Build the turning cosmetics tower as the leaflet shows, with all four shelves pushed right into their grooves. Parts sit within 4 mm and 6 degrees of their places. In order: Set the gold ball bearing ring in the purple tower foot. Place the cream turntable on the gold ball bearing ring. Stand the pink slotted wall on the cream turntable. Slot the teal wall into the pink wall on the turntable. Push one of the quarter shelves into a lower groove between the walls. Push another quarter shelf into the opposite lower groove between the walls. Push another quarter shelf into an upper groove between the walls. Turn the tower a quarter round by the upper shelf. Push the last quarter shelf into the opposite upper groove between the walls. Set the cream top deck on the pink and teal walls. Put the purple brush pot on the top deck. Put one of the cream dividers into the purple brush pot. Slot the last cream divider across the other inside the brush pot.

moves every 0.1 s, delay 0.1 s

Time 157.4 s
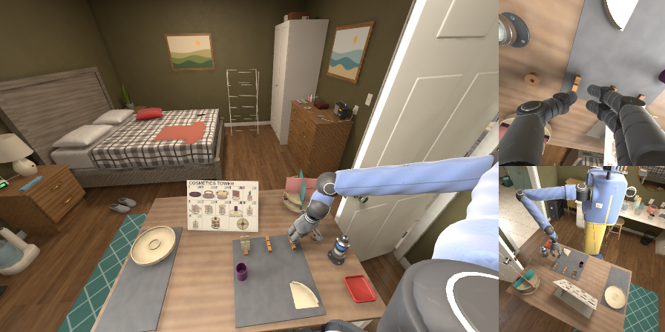C534 R554692375489598517409497458016t500480677i515519678m485518678e656565339 E474534

R505531442490480497500
R505530443490480497500
R504528448491482497500e507501491
R503524456492485498500
R501518467494488498500
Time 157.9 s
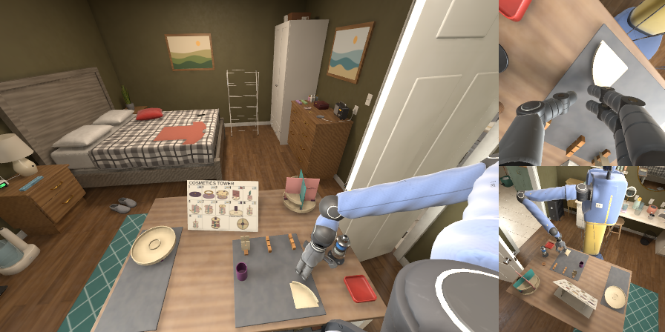C534 R558708344492600497430492429016t500480677i515519678m485518678e655569340 E474534

R501513476495492498500
R499507487497495499500
R498503495
hold
R498501501
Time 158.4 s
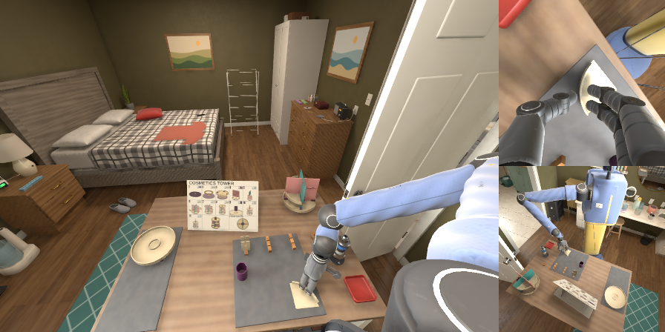C534 R559711336494599492437490423016t500480677i515519678m485518678e654570342 E474534

hold
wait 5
R497501501
hold
hold
hold
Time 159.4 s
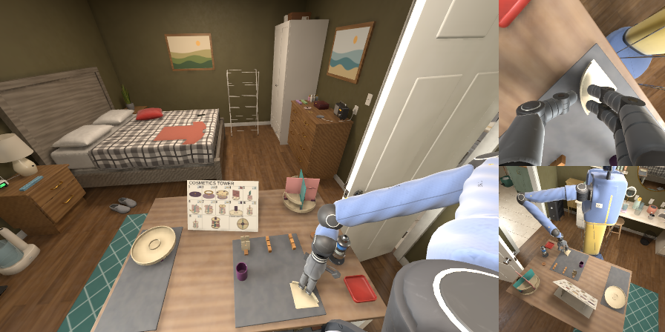C534 R559711337494599492436490423016t500480677i515519678m485518678e654570342 E474534

R498507500
R498514499500500501500
R498519499
R499519499
R498516500
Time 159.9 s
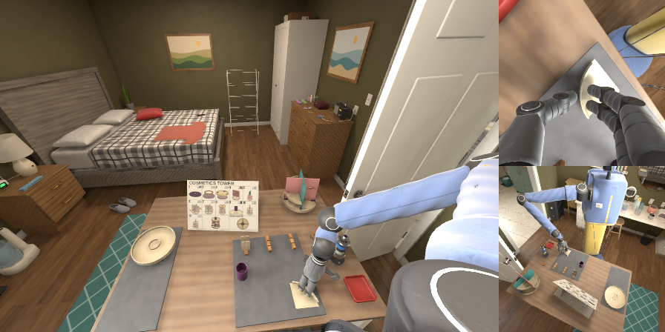C534 R559716337493599492437489423016t500480677i515519678m485518678e653572343 E474534

R498513500
R499508500
R498503500
hold
Rt500504500i500495500m500495500
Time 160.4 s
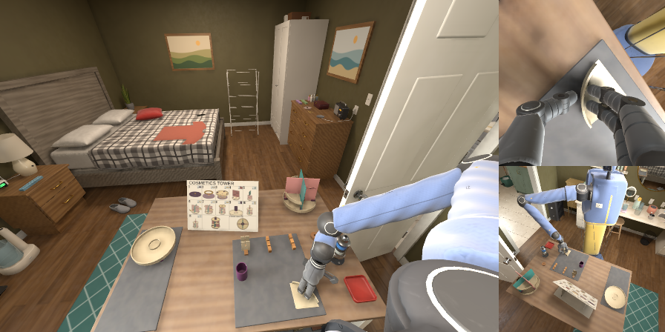C534 R559721336493599492437489423016t500480677i515519678m485518678e651574344 E474534

R498501500t500505500i500494500
Rt500505500i500494500m500494500
Rt500505500i500494500m500494500
Rt500505500i500494500m500494500
Rt500501500i500497500m500498500
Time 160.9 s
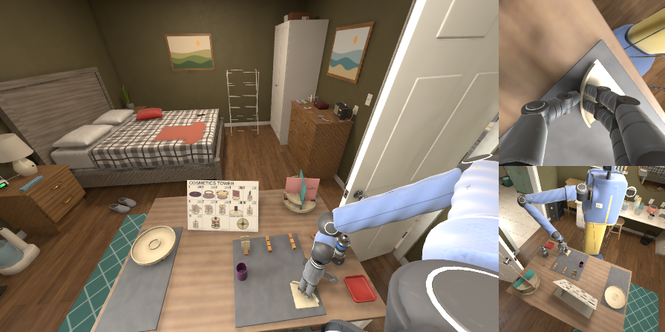C534 R559721337492599492437489423002t500486677i515511679m485511679e651574345 E474534

Rt500507496i500494497m500495497
Rt500515493i500489495m500489495
Rt500520490i500486493m500486493
hold
Ri500486494m500485494
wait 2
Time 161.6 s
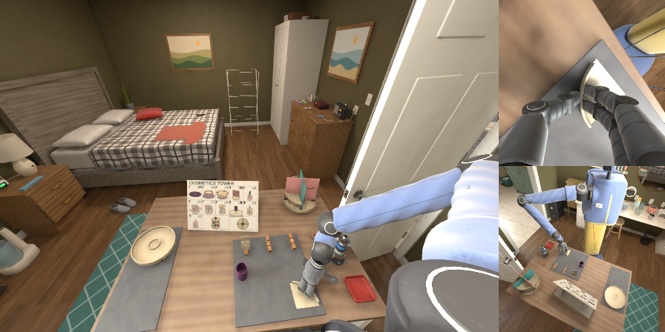C534 R559721336492599492437489423000t500488676i515509678m485510678e651574345 E474534

R498490501
R498479504500502500500
R496474517500508499500
R494475533499514499500
R492478550499520498500e506487494
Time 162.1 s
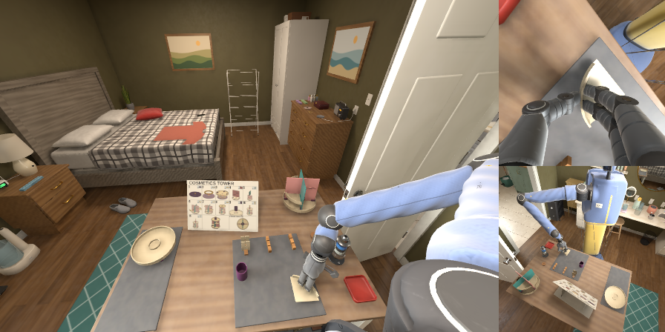C534 R558713341492599493431489428000t500488676i515509678m485510678e653571342 E474534

R492482562499525498500e502488499
R496484566500527498500
R503483565500527498500
R511481563500527498500
R517480561501527498500
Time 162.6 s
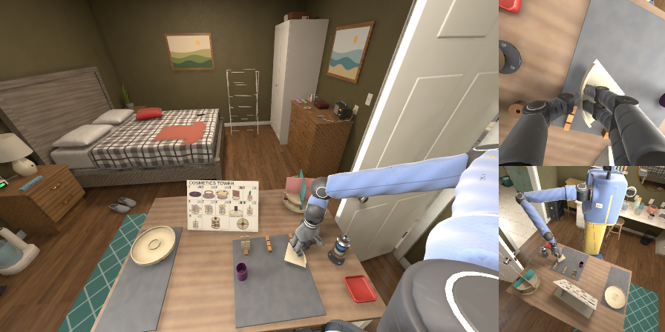C534 R558702372492600495406491466000t500488676i515509678m485510678e651567345 E474534

R522480559501527498500
R525480558501527499500
R529481555501527499500
R534481553501528499500
R539481550501528499500e513493484
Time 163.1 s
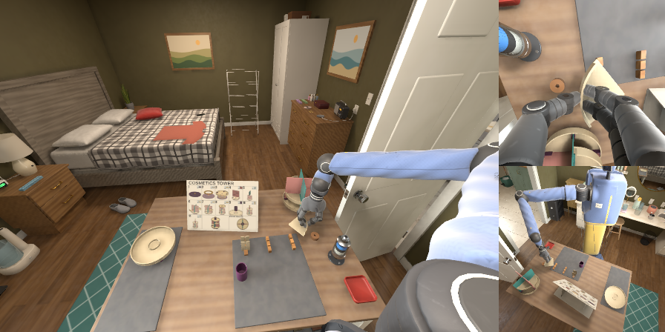C534 R572692402492600500401493515000t500488676i515509678m485510678e652564343 E474534

R544482545501527499500e512493485
R547483539501526500500
R546486534501524500500
R537495531501519499500
R522504529500514499500
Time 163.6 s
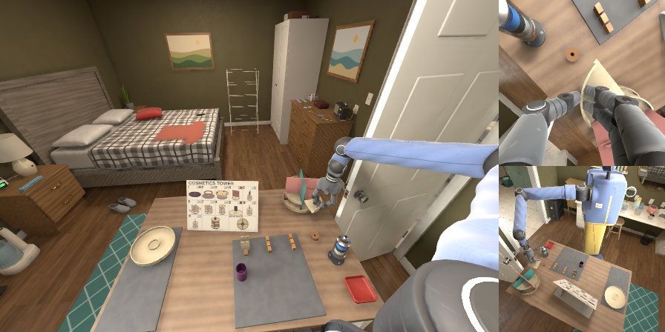C534 R597683425493600504421492560000t500488676i515509678m485510678e656561338 E474534

R507511524500507499500
R498513517501503499500
R495510508
hold
R498501499
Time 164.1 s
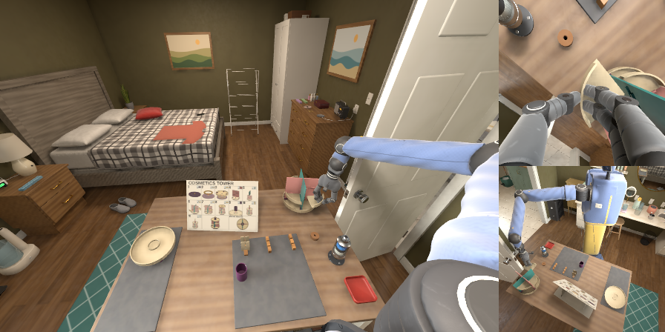C535 R599687432494600505425492566000t500488676i515509678m485510678e653562341 E474534

R498500499
hold
hold
hold
hold
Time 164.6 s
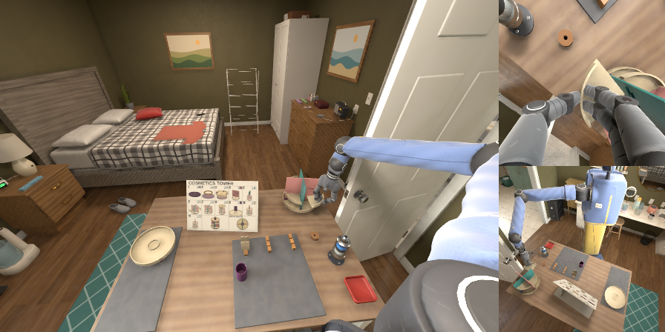C534 R599687432494600505425492566000t500488676i515509678m485510678e653562342 E474534

hold
hold
hold
R496501500
R493502499500499500500
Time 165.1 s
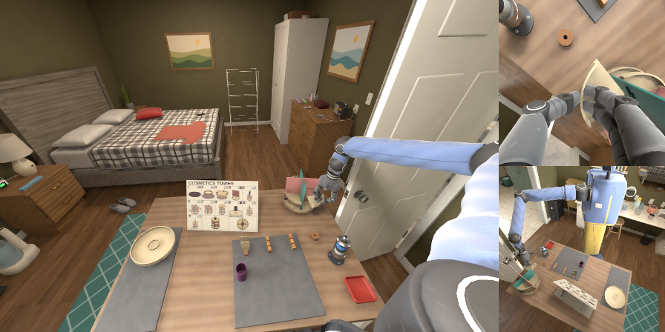C534 R599687433494600505425492566000t500488676i515509678m485510678e653562342 E474534

R492502498501499500500
R492503498
R492502499
R493503500500499501500
R495503503
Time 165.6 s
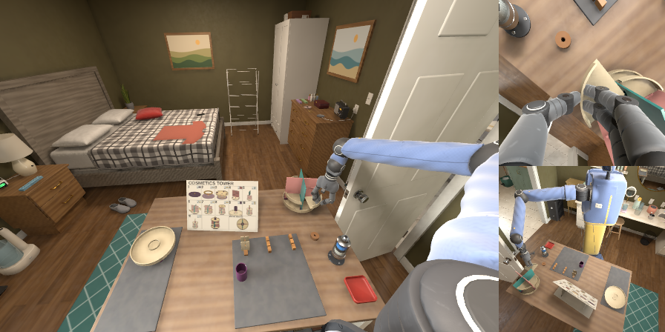C534 R596688432494600506424491565000t500488676i515509678m485510678e652563342 E474534

R497503505500500500500i500487494m500485492
R497503507499500499500
R498503507
R499502507
R499501506
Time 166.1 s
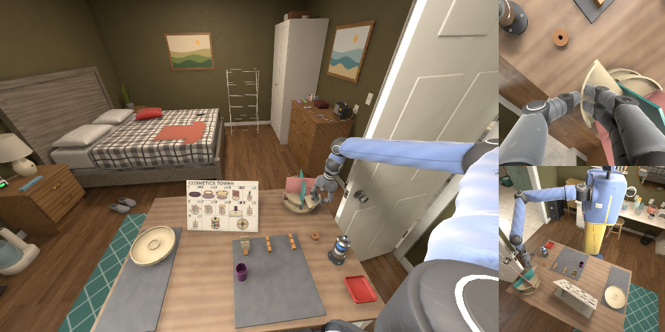C534 R596689435494600505424492564000t500488676i515509678m485510677e651563345 E474534

R499500505
R499500505
R498501506
R498501506e498499503
R498501506
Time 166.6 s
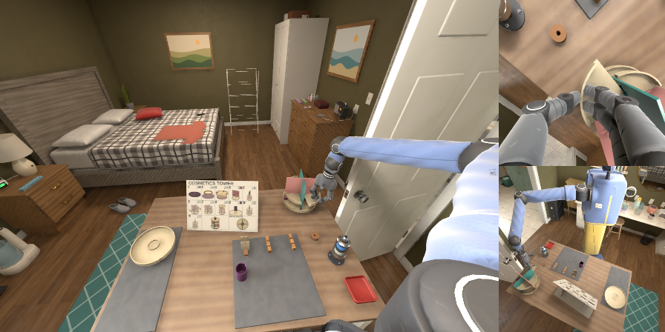C534 R596689437494600505424492564000t500488676i515509678m485510677e649563346 E474534

R498500507
R498501506500501499500
R499501506
R499502506
R499501506
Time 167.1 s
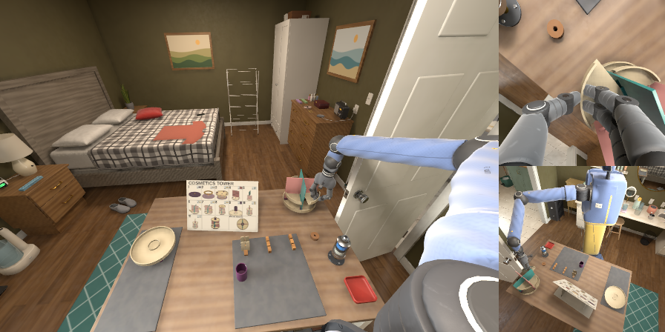C534 R596689440494600506424492565000t500488676i515509678m485510677e647563348 E474534

R498501506
R498501506
R498501506
R498501506
R498501506
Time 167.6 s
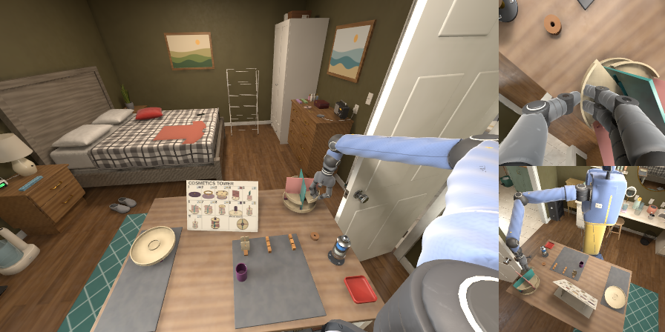C535 R596689443494600506424492565000t500488676i515509678m485510677e646563350 E474534

R499501506
R499501506
R499501506
R498501506
R498501506
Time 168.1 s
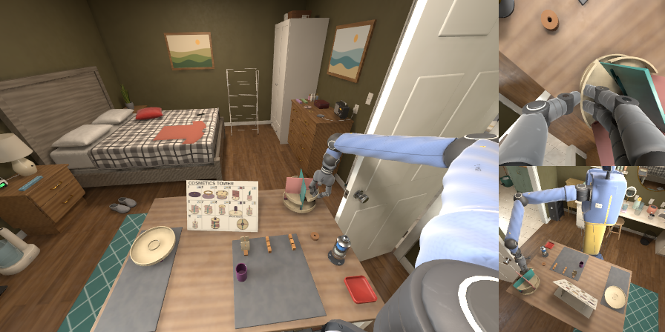C535 R597689447494600506424492565000t500488676i515509678m485510677e644563351 E474534

R499502505500500501500
R499503504501500502500
R499504502502501502500
R497504501502503502500
R496502502501505502500
